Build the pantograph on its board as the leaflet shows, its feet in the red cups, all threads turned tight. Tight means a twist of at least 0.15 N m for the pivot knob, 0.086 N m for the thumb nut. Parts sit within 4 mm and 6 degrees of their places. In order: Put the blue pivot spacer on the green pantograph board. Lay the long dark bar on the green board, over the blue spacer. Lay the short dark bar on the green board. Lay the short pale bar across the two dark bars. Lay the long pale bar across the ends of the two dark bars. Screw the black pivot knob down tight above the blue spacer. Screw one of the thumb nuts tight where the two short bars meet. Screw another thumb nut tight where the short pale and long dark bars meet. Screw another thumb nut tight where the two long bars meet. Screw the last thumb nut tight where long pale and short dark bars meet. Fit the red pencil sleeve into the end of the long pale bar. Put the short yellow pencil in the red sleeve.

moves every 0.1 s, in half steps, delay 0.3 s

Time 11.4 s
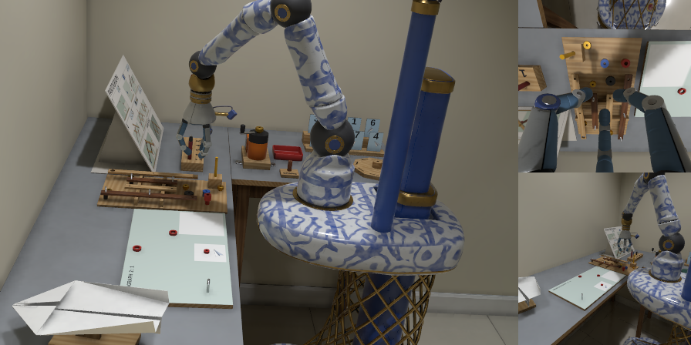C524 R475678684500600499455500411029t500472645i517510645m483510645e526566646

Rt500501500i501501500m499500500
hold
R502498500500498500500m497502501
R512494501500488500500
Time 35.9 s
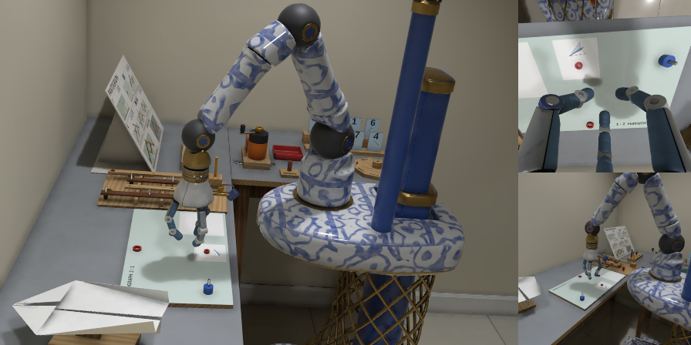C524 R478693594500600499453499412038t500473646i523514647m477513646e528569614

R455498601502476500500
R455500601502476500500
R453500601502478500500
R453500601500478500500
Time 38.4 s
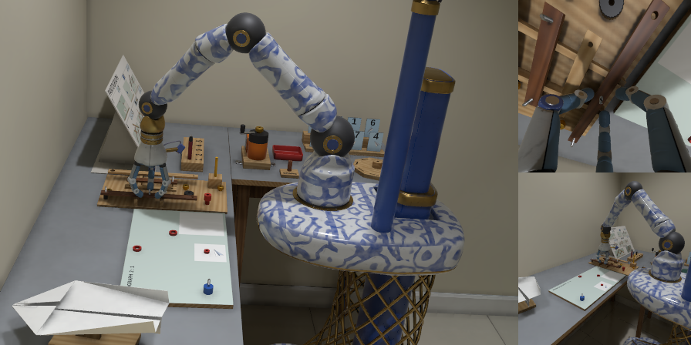C524 R445703665500600500505500400038t500473646i523514647m477513646e500584648

Rt500503500i499499500m502499500
Rt500505500i497497500m504498500
hold
Rt500505500i497498500m504498500
Rt500499500i496498500m504498500
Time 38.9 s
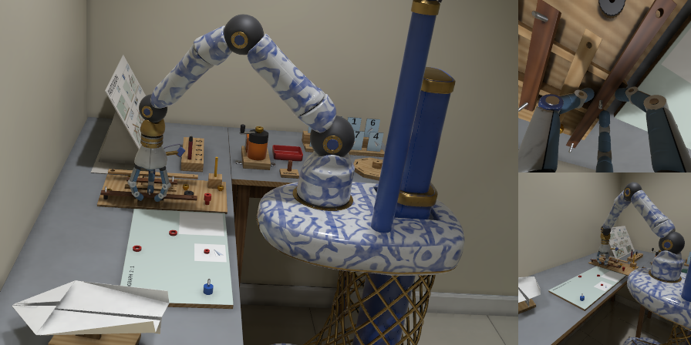C524 R445705665500600500505500400036t500474646i522513646m477513646e499585648

Rt500499500i501500500m504497500
Rm504497500
Rm504497500
Rt500501500i499500500m501499500
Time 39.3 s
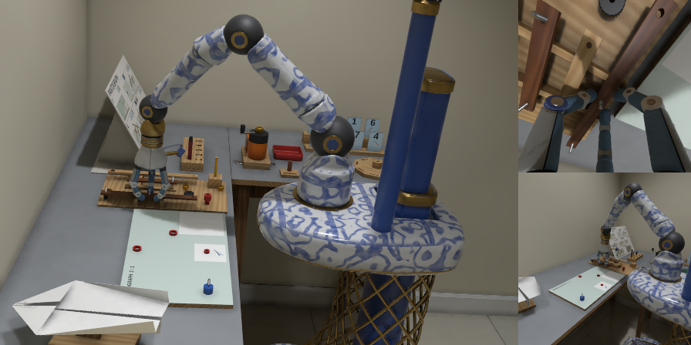C524 R445705665500600500505500400029t500478647i519512647m481512647e499585648

Rt500504499i497498499m502498498
R500498500
R500488500i497498499
R500476500
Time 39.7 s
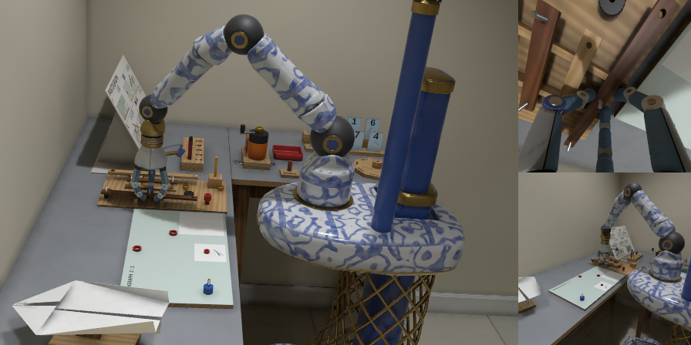C524 R445705665500600500505500400028t500476647i520511646m484510647e499585648

R500460500
R500450500i499499500m501498500
R500456500
R500468500
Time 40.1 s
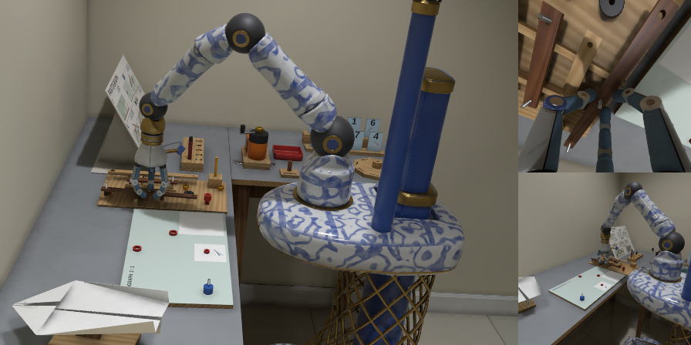C524 R445702665499600500505500400025t500477647i518511646m485510646e500584648

R500482502
R500490502
hold
hold
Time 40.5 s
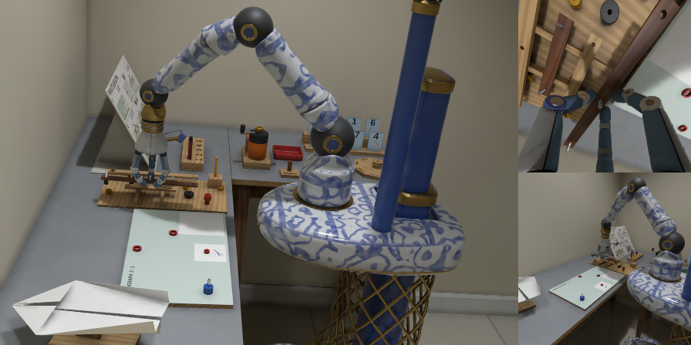C524 R445694665499600500505500400025t500477647i517511646m485510647e505579647

Ri500498500m501497499
hold
R500498498
R503494486500502500500
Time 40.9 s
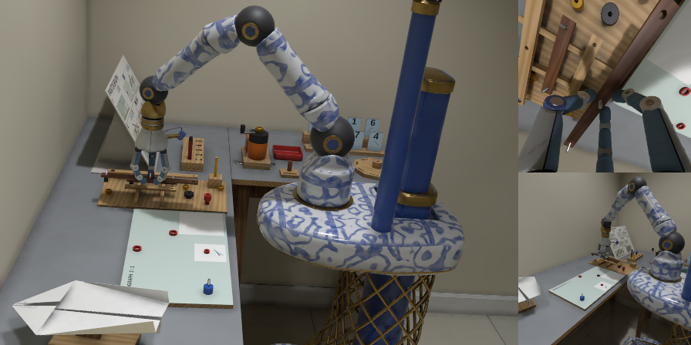C524 R445692665500600500505500400025t500477647i517511646m485510647e505579647

R508490468500506500500
R516492439500512500500e515484461
R524494413500518500500
R529498398500522500500
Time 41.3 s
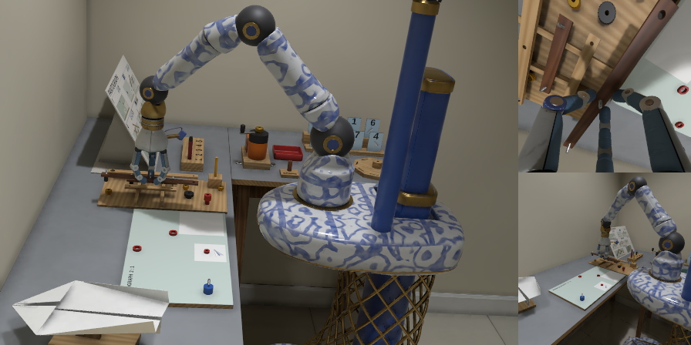C524 R445692663500600500503500400025t500477647i518511647m485510646e506579647

R529500394500526500500
R530500392500528498500
R530498390500528498500
R530500390500528500500
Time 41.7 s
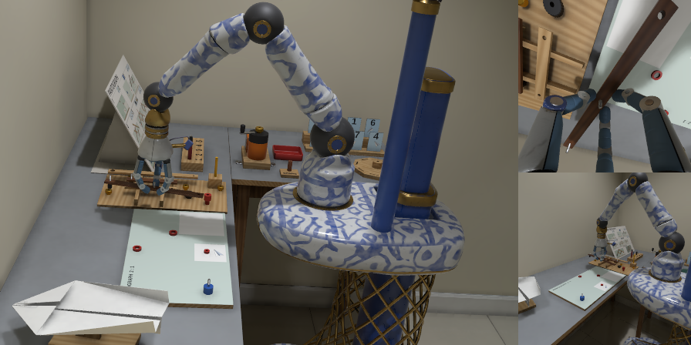C524 R451691644499600500489500401025t500477647i518511647m485510646e510575637

R530500390500528500500
R532498392498528498500
R532498392498528500500
R530500392500528500500e524506444
